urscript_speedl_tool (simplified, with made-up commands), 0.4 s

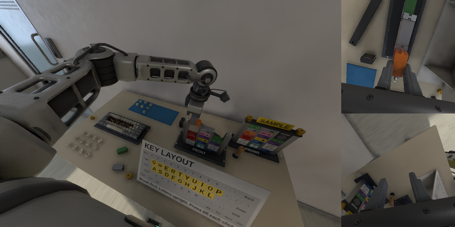R 443 295 40, 0 100 0, -64 0 -77, 44. L 100 365 325, 0 100 0, -40 0 -92, 21. Base. Head 19 45. Camera 555, 0 71 71, 100 0 0

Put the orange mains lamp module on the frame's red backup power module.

right: speedl(in_tool([0.000, 0.000, 0.000, 0.00, 0.00, 0.00]), a=5)
right: rq_move(153)
left: speedl(in_tool([-0.002, 0.000, 0.019, 0.00, 0.00, -0.01]), a=5)
left: rq_move(255)
set_base([0.000, 0.000, 0.000])
set_head([0.00, 0.00])
